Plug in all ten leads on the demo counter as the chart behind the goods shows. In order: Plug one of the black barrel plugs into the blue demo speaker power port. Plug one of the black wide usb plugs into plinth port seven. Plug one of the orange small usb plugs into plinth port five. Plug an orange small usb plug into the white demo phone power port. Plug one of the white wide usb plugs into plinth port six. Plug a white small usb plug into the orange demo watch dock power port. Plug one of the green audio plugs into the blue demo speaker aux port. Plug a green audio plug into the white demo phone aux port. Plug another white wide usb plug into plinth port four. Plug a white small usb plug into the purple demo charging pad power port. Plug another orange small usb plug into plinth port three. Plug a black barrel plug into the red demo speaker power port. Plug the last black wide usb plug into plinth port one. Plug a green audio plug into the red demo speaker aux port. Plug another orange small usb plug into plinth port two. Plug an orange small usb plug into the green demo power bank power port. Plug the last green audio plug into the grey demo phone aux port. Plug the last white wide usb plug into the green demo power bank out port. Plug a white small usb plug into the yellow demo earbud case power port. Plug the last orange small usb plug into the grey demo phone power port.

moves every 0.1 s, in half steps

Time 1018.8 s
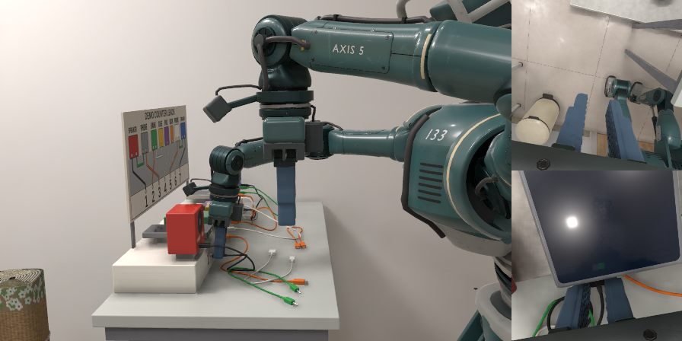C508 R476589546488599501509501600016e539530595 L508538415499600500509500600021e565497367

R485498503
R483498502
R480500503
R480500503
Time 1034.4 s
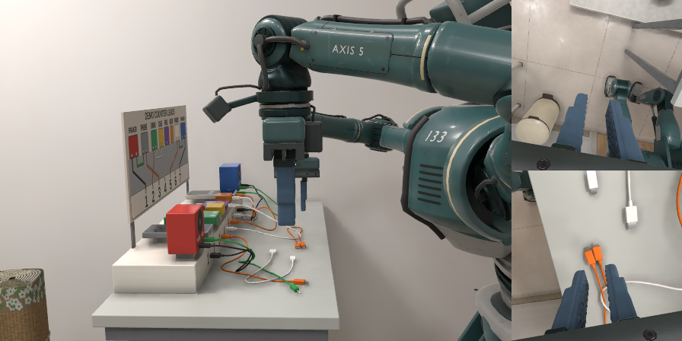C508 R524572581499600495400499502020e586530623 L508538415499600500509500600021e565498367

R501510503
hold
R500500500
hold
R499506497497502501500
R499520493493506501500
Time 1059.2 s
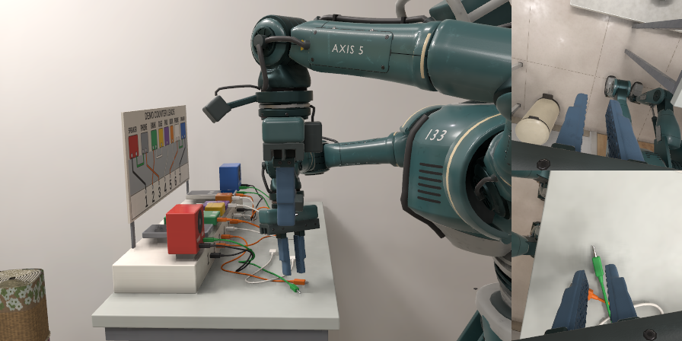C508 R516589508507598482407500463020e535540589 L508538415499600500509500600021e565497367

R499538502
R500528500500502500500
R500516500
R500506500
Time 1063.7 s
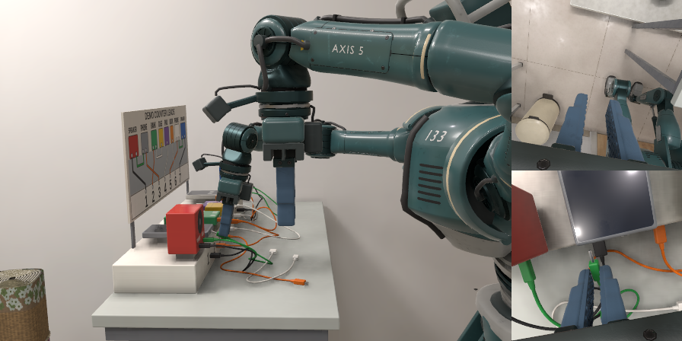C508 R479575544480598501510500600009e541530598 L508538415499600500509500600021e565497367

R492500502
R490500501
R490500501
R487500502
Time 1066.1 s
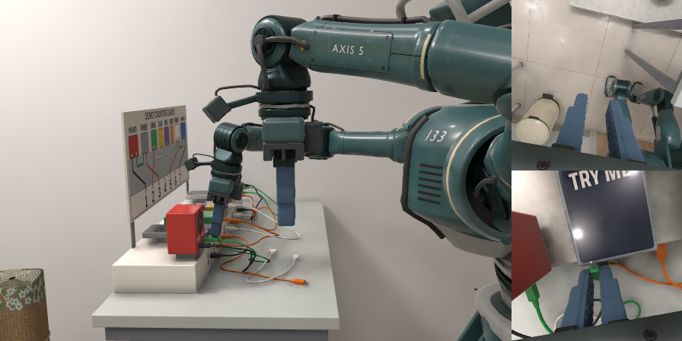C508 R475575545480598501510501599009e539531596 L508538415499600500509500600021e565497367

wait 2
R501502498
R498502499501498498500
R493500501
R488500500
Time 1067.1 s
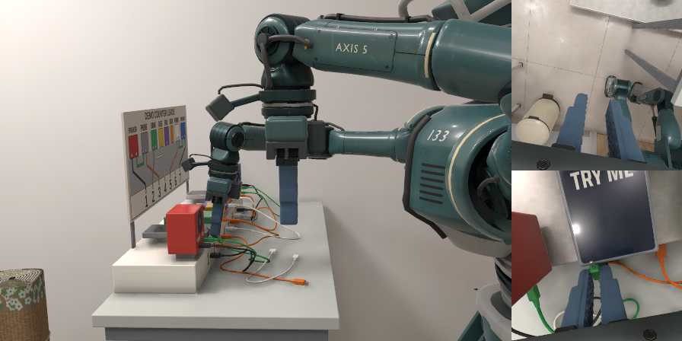C508 R474575545483599501509500600009e538530594 L509537415499600500509500600021e565497367

R469504503
R496504500500500500500
hold
hold
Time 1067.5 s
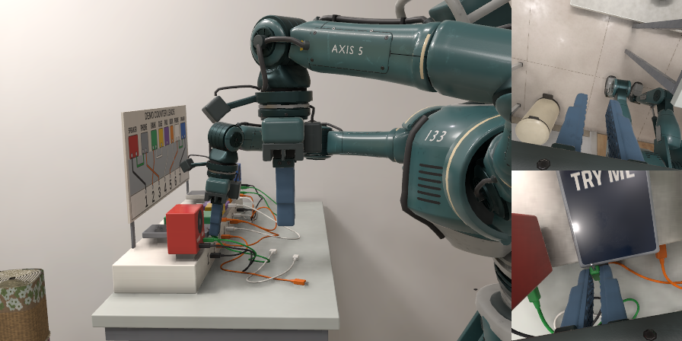C508 R474575545484599501509500600009e538530594 L508538415499600500509500600021e565497367

hold
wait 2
R497502501
R500504500
hold
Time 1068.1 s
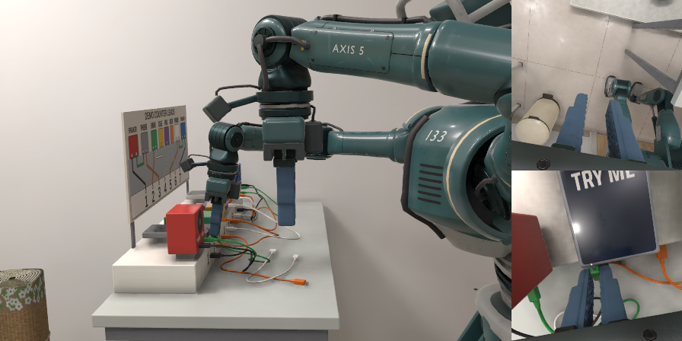C508 R474575545484599501509500600009e538531594 L508538415499600500509500600021e565497367

R500502500
hold
hold
R499502502501500503500
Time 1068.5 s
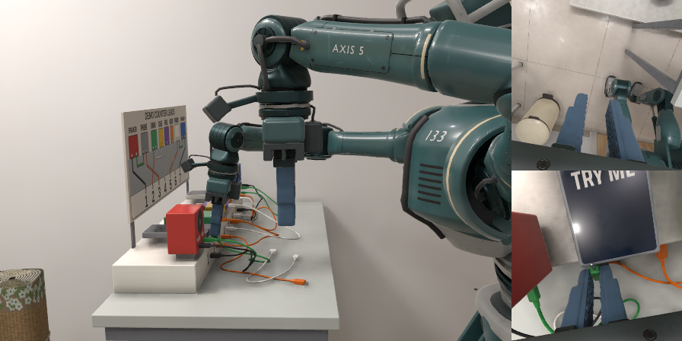C508 R474575545483599501509500600009e538531594 L508538415499600500509500600021e565497367

R499502502499502506500
R499502502499502506500
R495502502500502504500
R490500501
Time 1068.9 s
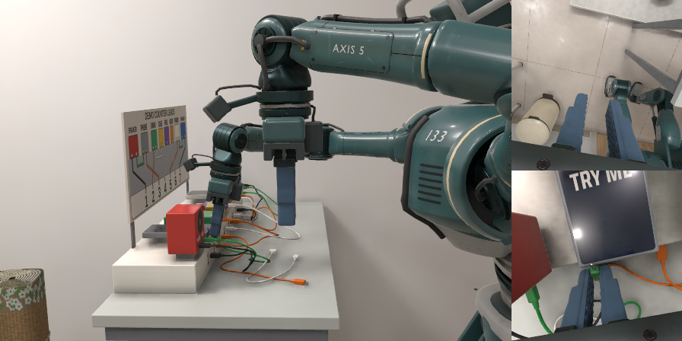C508 R474575545480598501510501600009e539531596 L508538415499600500509500600021e565497367

R487502502
R485502503
R480502503
R478502504
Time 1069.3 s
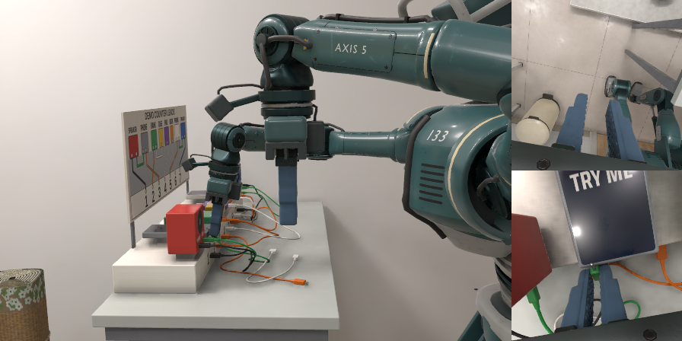C508 R474575545482598501509500600009e538531595 L509537415499600500509500600021e565497367

R473502504
hold
R496504500500500500500
hold
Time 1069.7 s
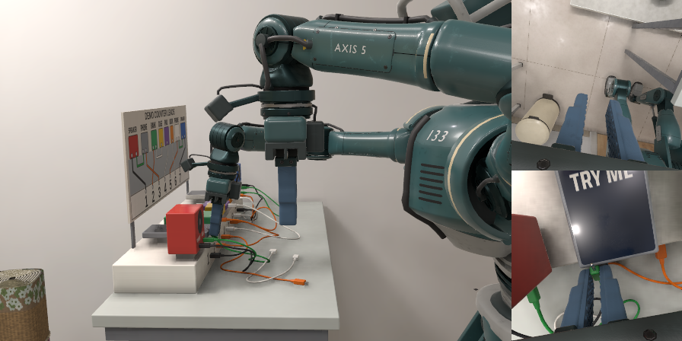C508 R474575545483599501509500600009e538531594 L508538415499600500509500600021e565497367

hold
hold
hold
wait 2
R493504501500500504500
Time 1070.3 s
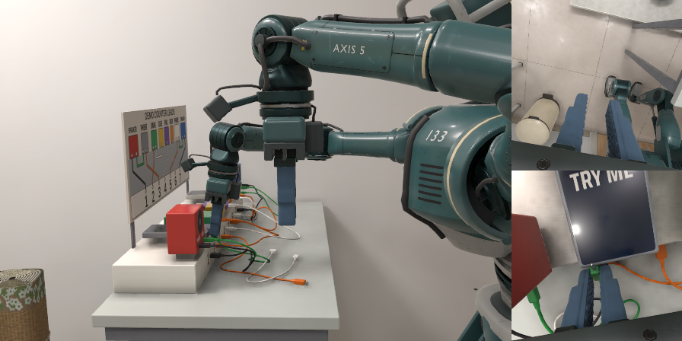C508 R474575545483599501509500600009e538531594 L508538415499600500509500600021e565497367

R493504501499500506500
R490504501
R486504501
R480504503
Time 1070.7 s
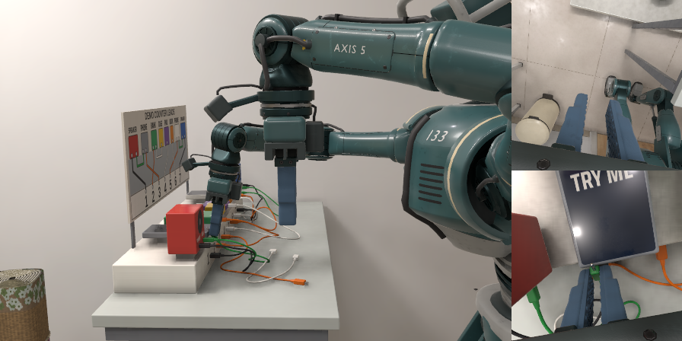C508 R474575545481598501509501600009e538531595 L509537415499600500509500600021e565497367

R476504503500502504500
R471504503
R469504503
hold
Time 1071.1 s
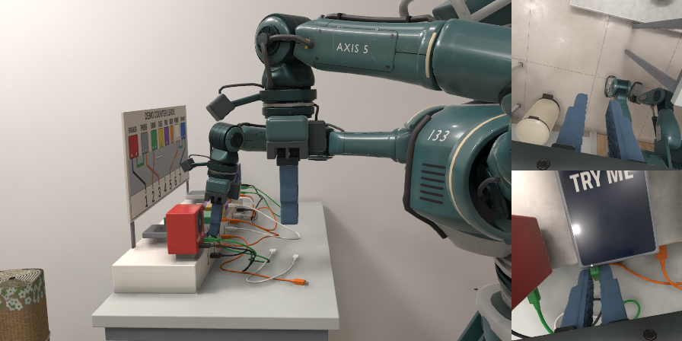C508 R474575545483599501509500600009e538531594 L509537415499600500509500600021e565497367

R473504504
hold
hold
hold
R473504504499500511500
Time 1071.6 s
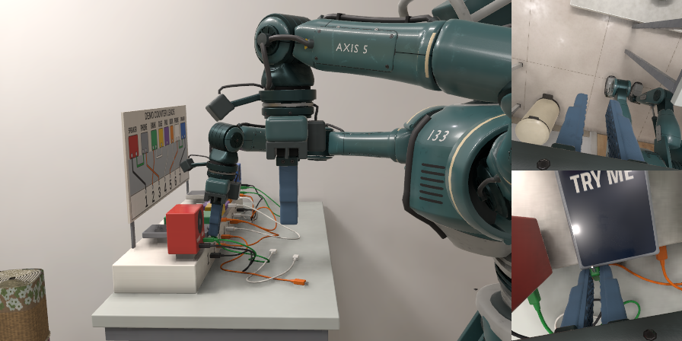C508 R474575545483599501509500600009e538531594 L509537415499600500509500600021e565497367

R473504504500502513500
R470504504500502513500
R466504504
R461504504
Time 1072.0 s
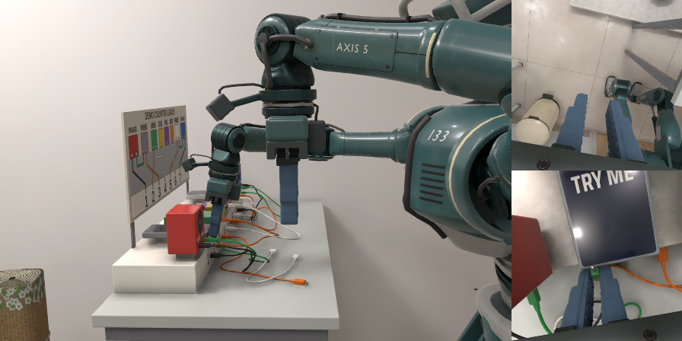C508 R474575545481598501509501600009e538532595 L509537415499600500509500600021e565497367

R459504505
R456504506
R453504506
hold
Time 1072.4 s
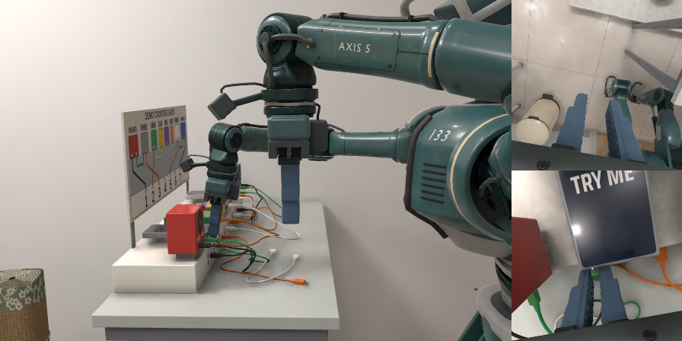C508 R474575545483599501509500600009e537532593 L510537415499600500509500600021e565497367

R456504506
hold
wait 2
R456504506499502515500
R456502506499502518500
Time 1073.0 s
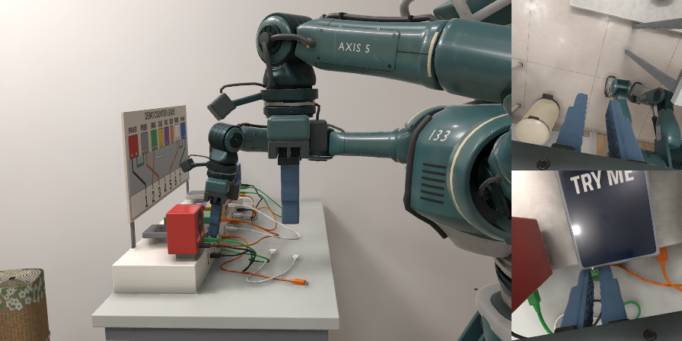C508 R474575545482598501509500600009e538532594 L509537415499600500509500600021e565497367

R453502506498502520500
R449502506
R444502506
R440502506
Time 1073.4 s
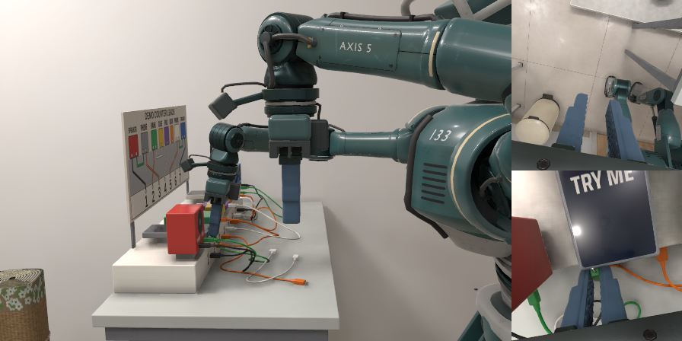C508 R474575545482598501509501600009e538532594 L510537415498600500509500600021e565497367

R490508501501500498500
R490508501500500500500
hold
hold
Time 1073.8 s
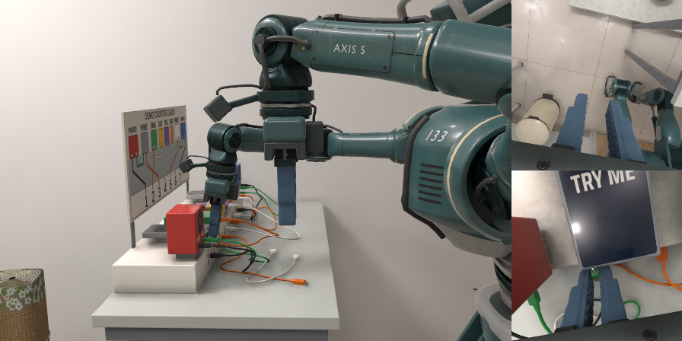C508 R474576545484599501509500600009e537532594 L509537415499600500509500600021e565497367

hold
R496506500
R504506500
R517506498
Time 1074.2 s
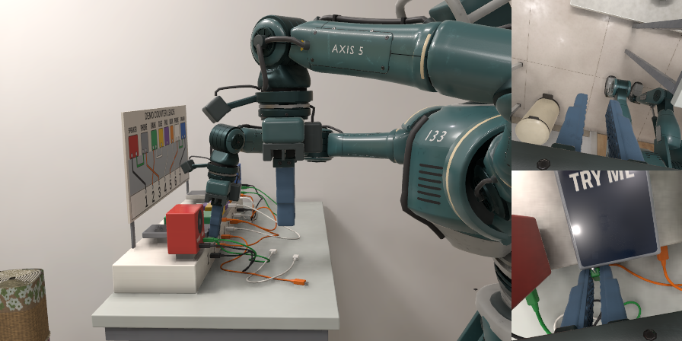C508 R474576545483598501509501600009e538532595 L508538415499600500509500600021e565497367

R524502497
R522500498
R514500499
R507500499
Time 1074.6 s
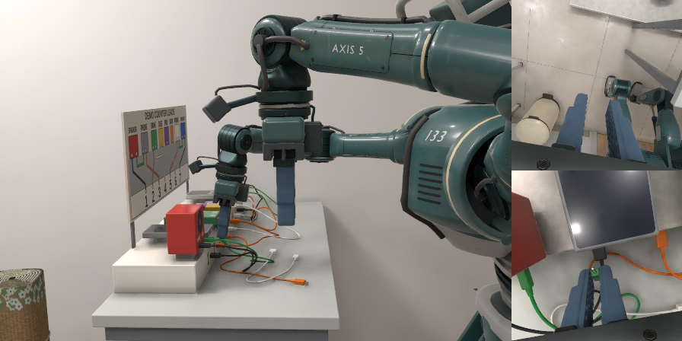C508 R479576545483598501509501600009e540533597 L508538415499600500509500600021e565497367

hold
hold
hold
hold
R508498498500492500500
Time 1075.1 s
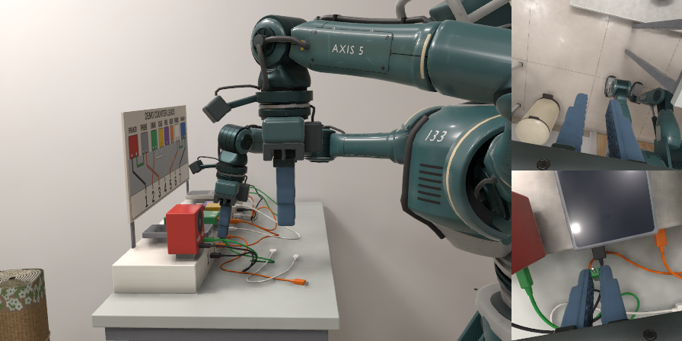C508 R479576545483598501508501600009e540533597 L508538415499600500509500600021e565497367

R519496494499484497500
R535494490499470493500
R545494484501458489500
R550496479501452489500e503490504
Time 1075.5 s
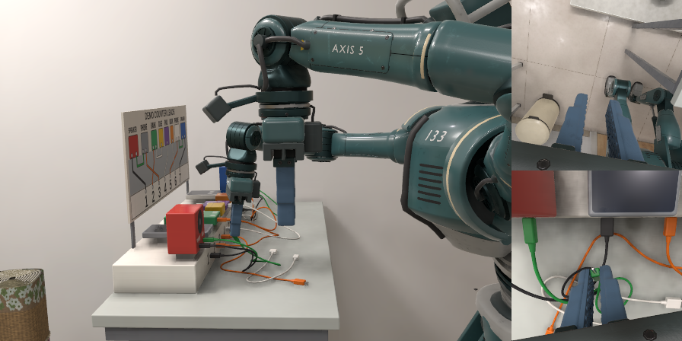C508 R487575542488599497483501599009e542533599 L508538415499600500509500600021e565497367

R549498477504450489500
R545500472504450489500
R542504468505450487500
R540506467507450488500
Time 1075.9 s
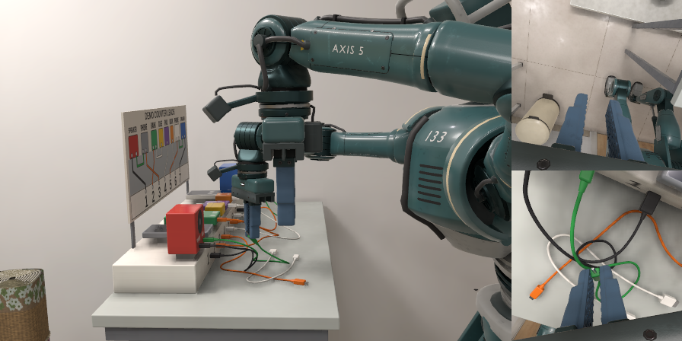C508 R497575535498600498447500585009e541532598 L508538415499600500509500600021e565497367

R538508468507448490500
R536508467507448490500
R533510464509450491500
R529512459511450492500
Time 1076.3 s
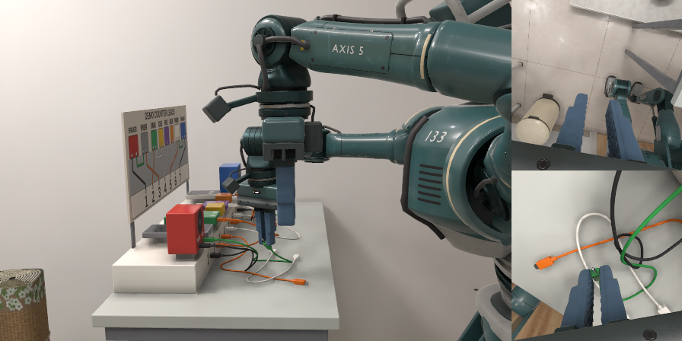C508 R504578527504600505419500558009e536532592 L508538415499600500509500600021e565497367

R527516455513450493500
R522518451512450495500e470488450
R517520448511450497500e471474444
R513522446511450497500e472482439
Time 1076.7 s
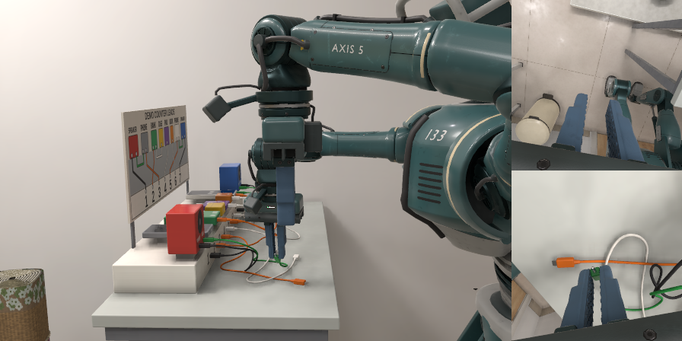C508 R509582516504599516403500523009e530530581 L508538415499600500509500600021e565497367

R513524443511450497500e474494431
R512528445512452500500
R509530450511458501500
R506536464508470502500
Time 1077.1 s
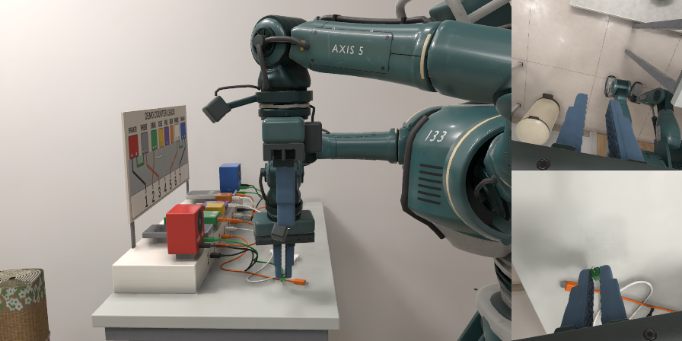C508 R511588505497597525401500489009e524530566 L508538415499600500509500600021e565497367

R504538480506482501500
R503530490504490502500
R500518496
R499514497
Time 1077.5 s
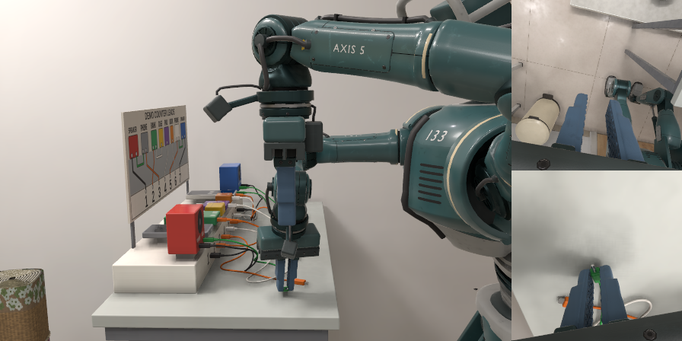C508 R511593503494596528402499483009e523532561 L508538415499600500509500600021e565497367

hold
hold
R500508500
R499508502498500499515
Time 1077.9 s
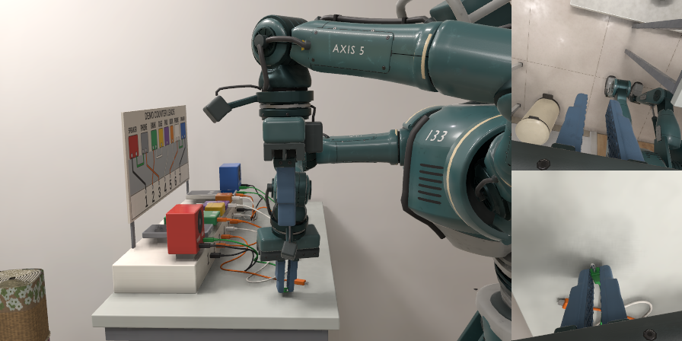C508 R511593503494596528402499483009e523532561 L508538415499600500509500600021e565497367

R496508500498500499513
R491506500496502500500
R493498501494502499500
R497498501492500498500
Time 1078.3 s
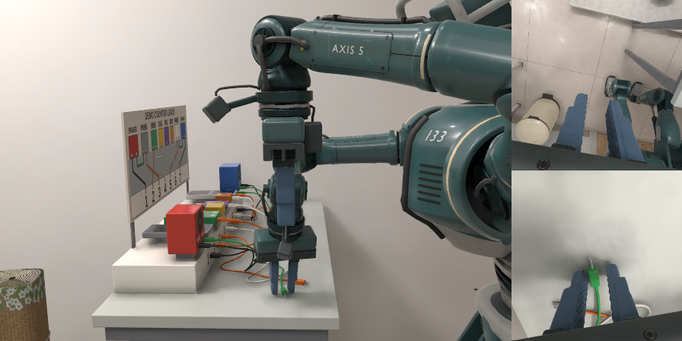C508 R510594503495597525401500483022e523533562 L508538415499600500509500600021e565497367

R500498500481500497500
R499498502469502494500
R501498503464502494500
R501498503464500494500
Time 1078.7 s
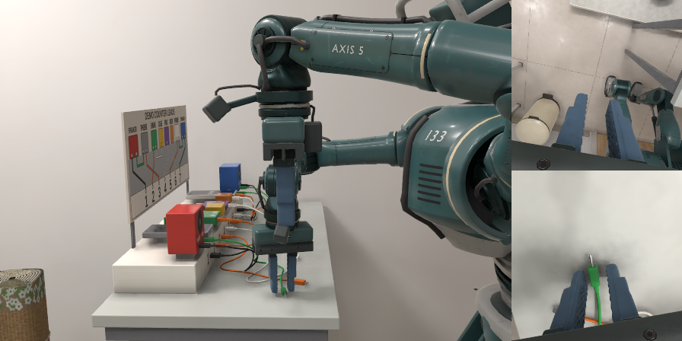C508 R510593503499600503401499484022e526536573 L508538415499600500509500600021e565497367

R499498502465500493500
R499498502465502493500
R499498502473502495500
R499498502483500498500
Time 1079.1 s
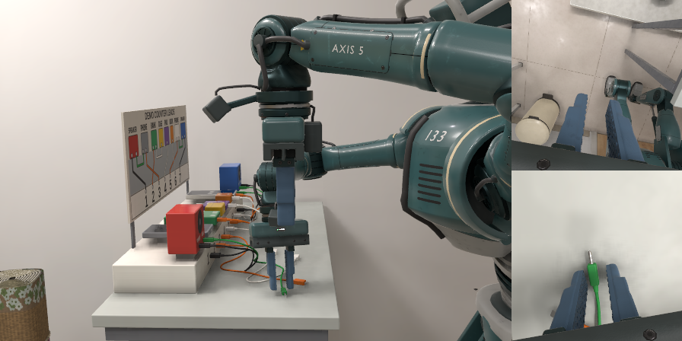C508 R510593504503598481401500485022e532541584 L508538415499600500509500600021e565497367

R501498498492500498500
hold
hold
hold
R502504501502508501500
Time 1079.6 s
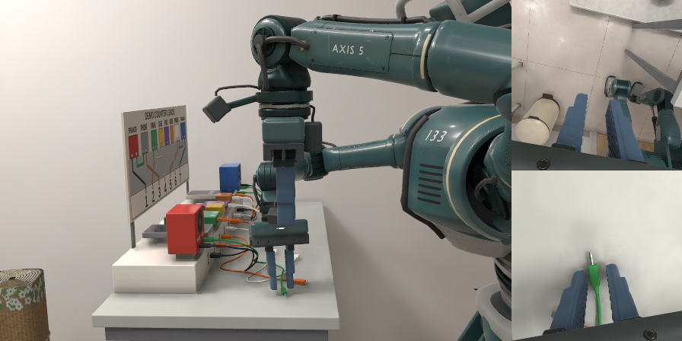C508 R510593503503598479401500485022e533542585 L508538415499600500509500600021e565497367

R505508503502516501500
R505510503502514501500
R502510501
R500508500500502500500
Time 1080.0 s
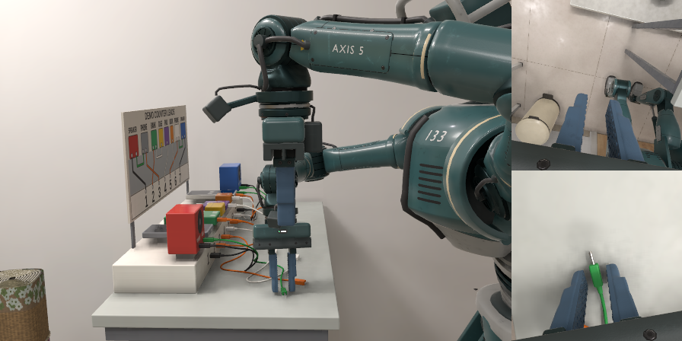C508 R510595504501598480400499493022e534543586 L508538415499600500509500600021e565497367

hold
hold
R500500500500500500478
hold
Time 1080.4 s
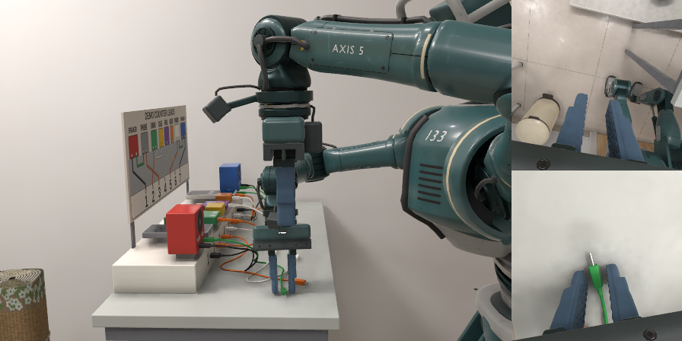C508 R510595504501598480400499494019e534543586 L508538415499600500509500600021e565497367

hold
hold
hold
hold
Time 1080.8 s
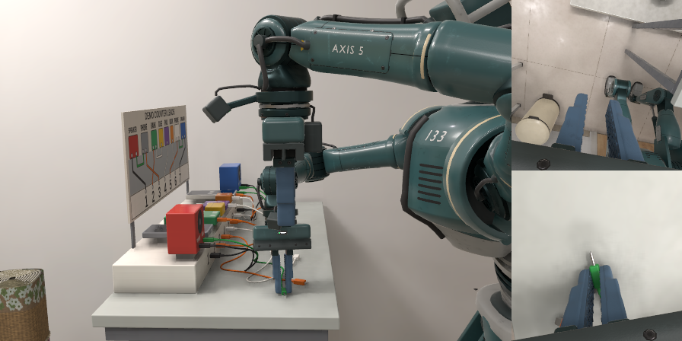C508 R510595504501598480400499494009e534543586 L508538415499600500509500600021e565497367

R500486500e497484501
R500470504500504500500
R494456519500520500500
R490450535500538500500
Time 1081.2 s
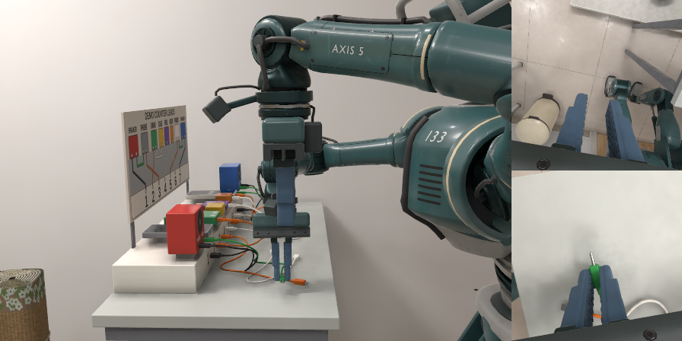C508 R510588507498598480400499504009e534539588 L508538415499600500509500600021e565497367

R484454546500550500500
R483462552501556498500
R479468552501558498500
R477472551500558500500
